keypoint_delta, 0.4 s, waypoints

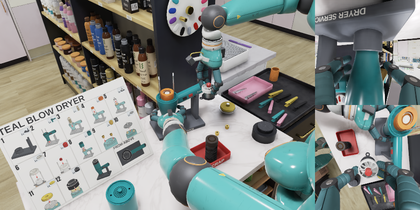R 135 511 761, -2 100 0, -38 -1 93, 38, tips 0 -27 145, 12 28 146, -12 27 147. L -11 649 814, -9 34 94, -100 -1 -9, 74, tips 0 46 145, 12 -45 147, -12 -45 147. Base. Camera 735, -5 60 80, 100 8 0

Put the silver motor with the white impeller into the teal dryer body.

R429418531493500514505500487t500513497i500490498m500489498 L500501500497499499505499500t500500500i500500500m500500500 B500500500
